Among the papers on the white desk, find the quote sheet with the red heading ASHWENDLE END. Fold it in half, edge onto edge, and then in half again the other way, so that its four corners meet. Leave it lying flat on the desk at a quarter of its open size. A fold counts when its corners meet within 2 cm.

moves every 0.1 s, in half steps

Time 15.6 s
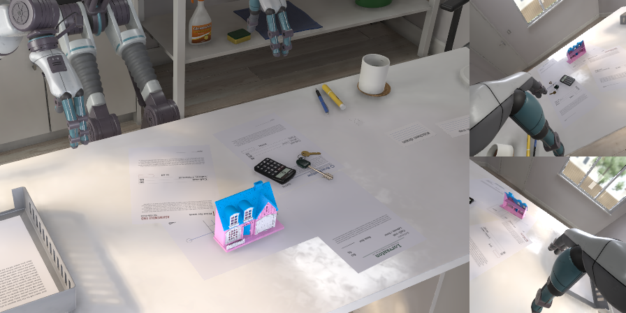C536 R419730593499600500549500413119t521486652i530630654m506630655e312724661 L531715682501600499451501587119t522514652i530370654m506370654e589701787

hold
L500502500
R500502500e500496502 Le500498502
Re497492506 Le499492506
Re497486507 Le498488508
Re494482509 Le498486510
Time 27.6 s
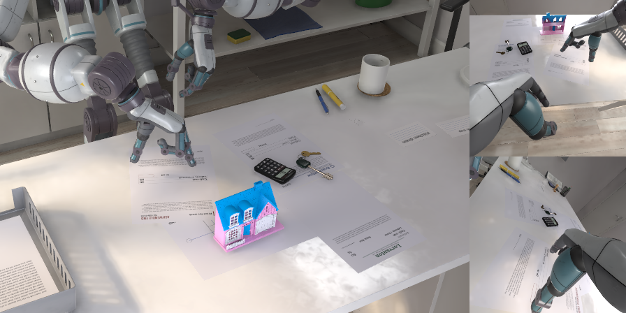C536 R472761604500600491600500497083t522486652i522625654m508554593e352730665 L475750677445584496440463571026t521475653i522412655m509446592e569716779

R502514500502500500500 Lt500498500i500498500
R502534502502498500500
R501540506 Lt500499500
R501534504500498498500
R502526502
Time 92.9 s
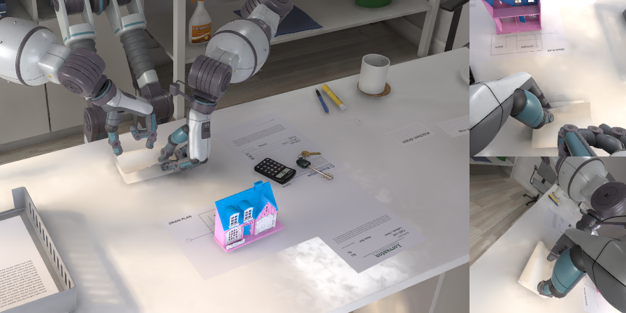C536 R453757613504599487590502543037t521518653i521597655m509554593e330693653 L473768611435573519449439561000t521453653i526435655m509444578e533714726

R517522569478500488500
R516530556483500491500 L498506500i502514495
R509534536491500494500
R502530521
R500530510500500498500
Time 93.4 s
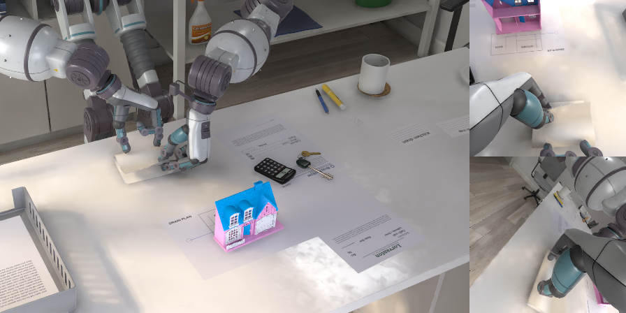C536 R456764624510597476590501543038t521518653i521598655m509554593e323696658 L473768611435573519449439561000t521453653i525436655m509444578e533714726

R499526506
R499518504
hold
Rt501500500
hold
Ri500501500
Rt500501500
R500502498
hold
R500502498
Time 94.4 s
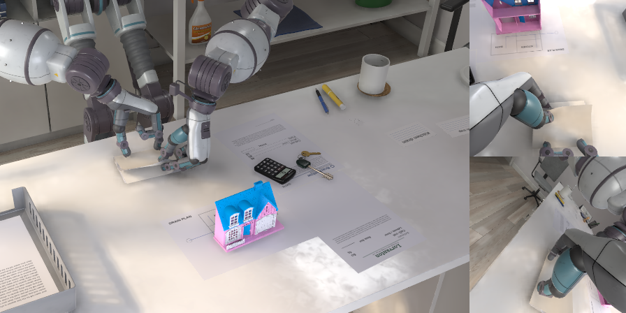C536 R456767625510597476590501543038t521518653i521598655m509554593e322698659 L473768611435573519449439561000t521453653i525435655m509444578e533714726

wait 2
L500504500t501489497i501509497m500501501
L500502500t500507500i498490501m500501506
Lt500527500i497472501m500501510
L500500500t501531500i496464500m499499510
Ri500500499 L500498500t500529500i496462500m499499508
L502500500t500514499i496460498m500500503
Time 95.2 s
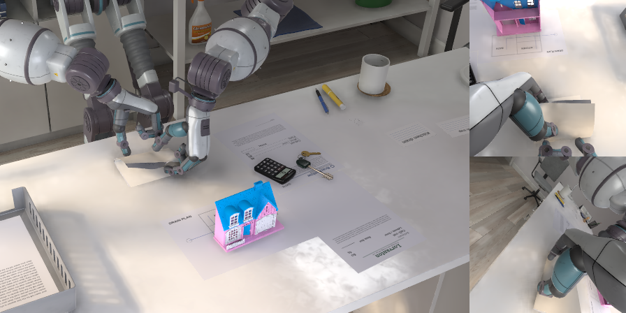C536 R456767625510597476590501543038t521518653i521598654m509554593e322698659 L472766611435573519450439561033t521484654i524418653m508444590e533714726

Ri500499500 L502504500i497461498m500500503
Ri500500501 L506506499i497462498m500501503
L519504496i497464498m500501504
L531500490i497466498m500502503e509486498
L529492485496500497500i497468497
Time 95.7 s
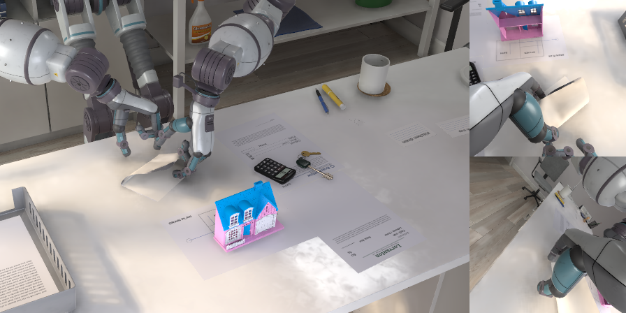C536 R455767625510597476590501543038t521518653i521598655m509554593e322698659 L476762610435574518449440562046t521487653i522395653m508446595e535712726

L520482479489502494500i497472497
L505472476482502490500i498479497m500500499
L490462476476506487500i499491499m500499498
L483466484475522491500i500515504
L485480495478536496500i501524504
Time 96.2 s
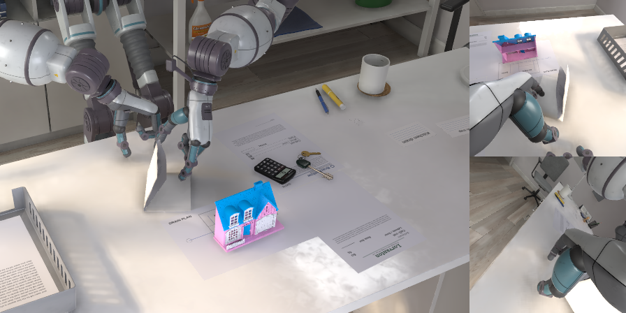C536 R456767625510597476590501543038t521518653i521598655m509554593e322698659 L475754604443582510453458578054t521487653i520379652m508446593e538709726

L490494498482544499500i501522503e509496506
L492498498482548499500i501513501
L492498500482550499500
L489500506484552499500
L487498506484552499500
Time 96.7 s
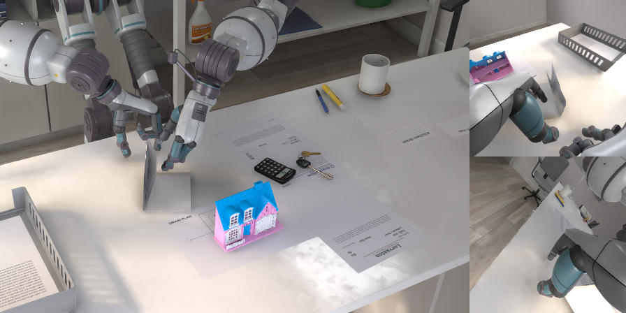C536 R456767625510597476590501543038t521518653i521598655m509554593e322698659 L473754605453586521494473596045t521487653i521397654m508445593e538709727

L487500506484550499500
L487500506484550499500
L487500506484550499500e486496487
L486498508484550499500
L488498508484550497500
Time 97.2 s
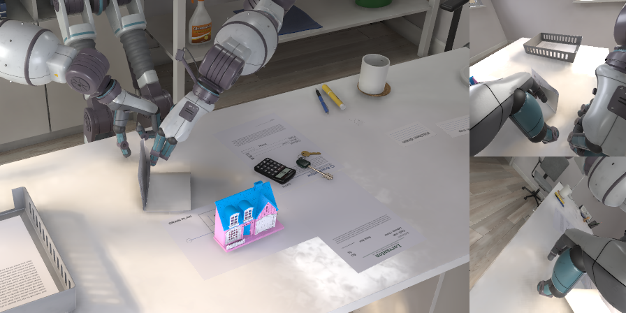C536 R456767625510597476590501543038t521518653i521598655m509554593e322698659 L470754607466590527538487592045t521487653i521397654m508445593e535708724

L486500508484550497500
L487500506484552499500
L488500508484552499500
L486500508484550497500
L486500508484550497500e474484477
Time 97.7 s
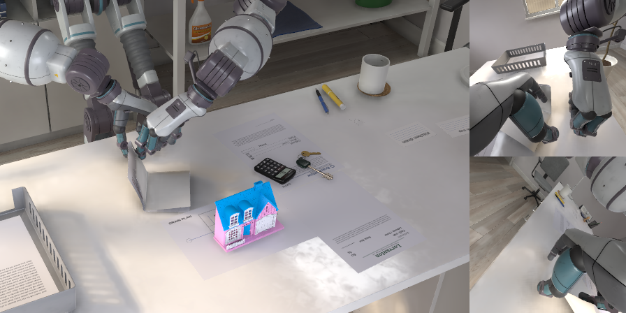C536 R456768625510597476590501543038t521518653i521598655m509554593e322698659 L467754609482595525576498565045t521487653i521397654m508445593e528708719

L486498508486548497500
L493500505492530498500
hold
hold
L502500500500500500500
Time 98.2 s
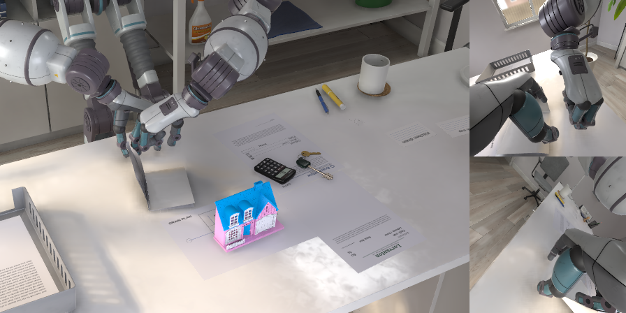C536 R456768625510597476590501543038t521518653i521598655m509554593e322698659 L466754610487596523586500550045t521487653i521397654m508445593e524706715

hold
hold
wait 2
R488476498e490482498 L510498514
R477454493500502500500e477470502 L517494526
R470452486504512501500 L522492533
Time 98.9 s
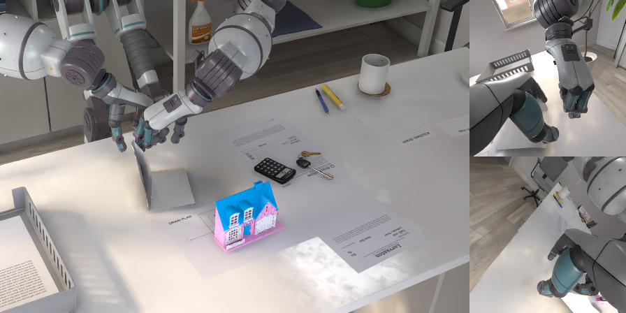C536 R452761623510597476591501541038t521518653i521598655m509554593e320695659 L468753613487597523586500550045t521487653i521397654m508445593e527707718

R465466479510524500500 L523492531500498500500
R461480468515536499500 L529494530502484502500
R457490461516546499500 L535492527505470505500
R457492461518548499500 L541490528505460505500
R457492459518548499500 L543490529505454505500e565514565
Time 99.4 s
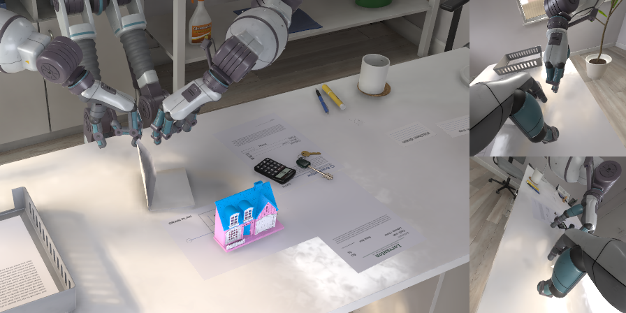C536 R441757615504599488600497505038t521518653i521598655m509554593e312690662 L477751621480596521572500569045t521487653i521397654m508445593e540711730

R457492459518550499500 L543490522505452505500
R459494458516550499500 L542492514505452505500
R468496455516548499500e489486504 L540496504505454505500
R476498455516548499500e496488499 L539500489503456507500
R486498455515548497500 L536504470501456506500
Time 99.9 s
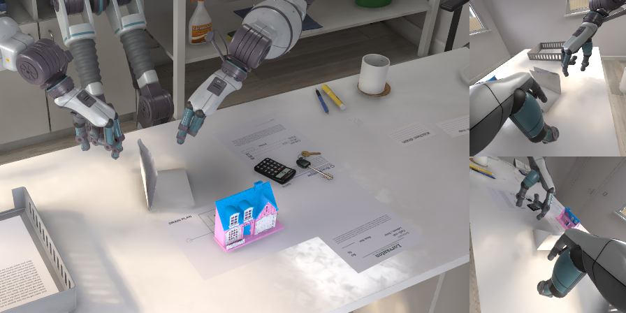C536 R433756604503600504591499459038t521518653i521598655m509554593e307687665 L487749622467594513536500593045t521487653i521397654m508445593e552713744

R492500458514548490500 L533510453501458504500
R500502457512548488500 L530512441501460504500
R504504456513548486500 L527514434499460504500
R515506456511548486500 L529516432499458504500e483500480
R519506457511550486500 L529516434499458504500
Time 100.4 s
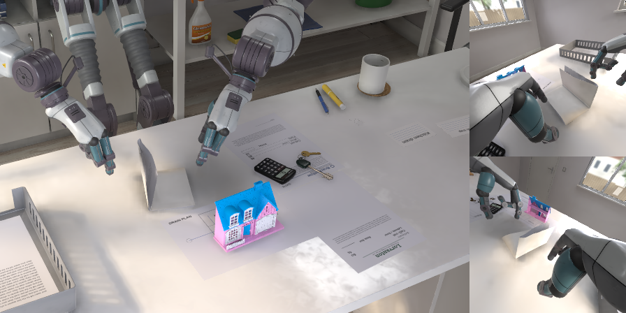C536 R435756592519598512564497423038t521518653i521598655m509554593e308689664 L496753605460592500498499600045t521487653i521397654m508445593e549714742

R521506455511550486500 L527512434499458504500
R523506456511548486500 L524514437500460502500
R522508457511548486500 L516508460498474500500
R522506459511546488500e529522489 L505504485
R515504476505530493500
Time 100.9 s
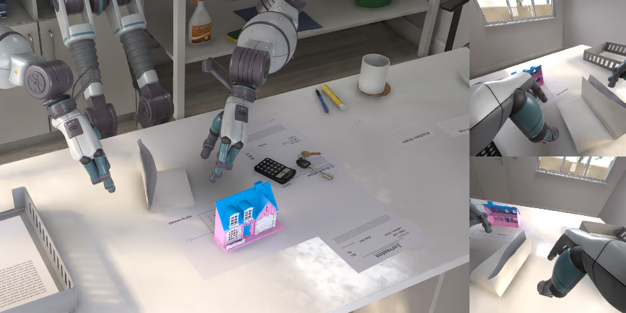C536 R441758581536593511526501403038t521518653i521598655m509554593e315695662 L500755594459591490476500597045t521487653i521397654m508445593e544715737

L498500500500500500500
hold
R500500500
hold
hold
L500500502
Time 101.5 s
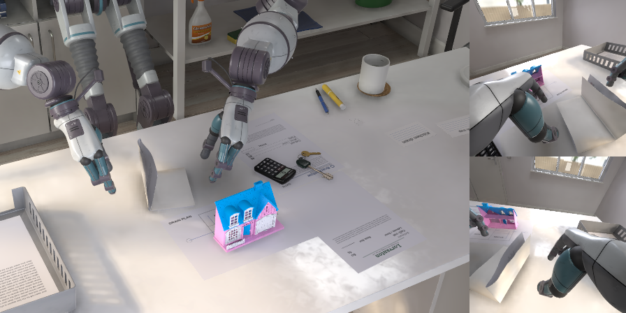C536 R441758581536593510524501403038t521518653i521598655m509554593e316696662 L500755594459591490476499597045t521487653i521397654m508445593e544715737

R500498502
hold
hold
hold
R513502505503500494500 L483518495500500502500t500497500i500504500
R526502511505500487500 L466536487497500506500i501503500m500500499
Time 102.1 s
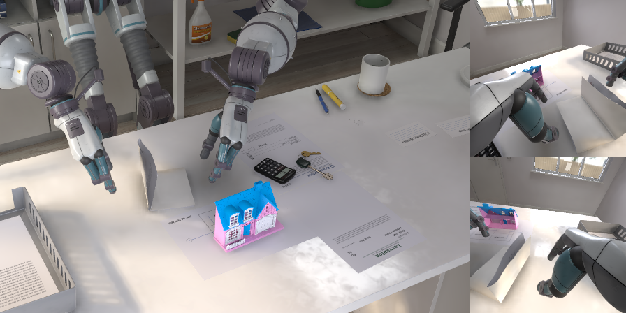C536 R442757581537592510524501403038t521518653i521598655m509554593e316696662 L499756594458590490476500597044t521486653i521398654m508445593e543716736

R532502514503500484500 L458546486497500507500t500493500i501507500m500500497
R530502514503502484500 L466540485497500506500t500498500i500501500m500501500
R531502516503502484500 L475534491t500497500i500504500m500501500e481512494
R530502516503500484500 L489530496t500501500i500498500m500500502e490506498
R518502510 L496522499t500501500
